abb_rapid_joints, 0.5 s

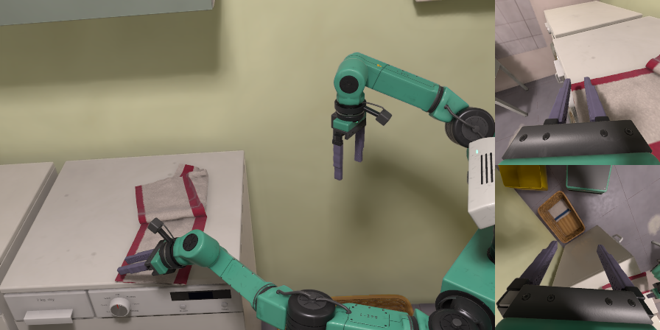R joints 147 7 -138 44 -28 111 -157, 446 -65 1054, 0 0 -100, 0 100 0, 80. L joints 97 34 -107 49 48 -38 -115, 780 387 897, 84 33 -44, 37 -93 0, 26. Torso joints 538. Camera -108 875 1799, 57 -60 -56, -76 -64 -8
T_ROB_R: MoveAbsJ [146.8,6.8,-138.4,43.9,-28.0,111.1,-156.5], vmax, fine, tool0;
T_ROB_R: g_MoveTo 80.0;
T_ROB_L: MoveAbsJ [96.8,34.2,-107.3,48.5,48.0,-38.1,-114.7], vmax, fine, tool0;
T_ROB_L: g_MoveTo 25.8;
Set_torso [537.9];

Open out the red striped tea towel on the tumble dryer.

T_ROB_R: MoveAbsJ [146.9,6.8,-138.4,43.9,-28.0,111.1,-156.5], vmax, fine, tool0;
T_ROB_L: MoveAbsJ [91.1,31.6,-108.6,42.2,38.3,-34.6,-103.9], vmax, fine, tool0;
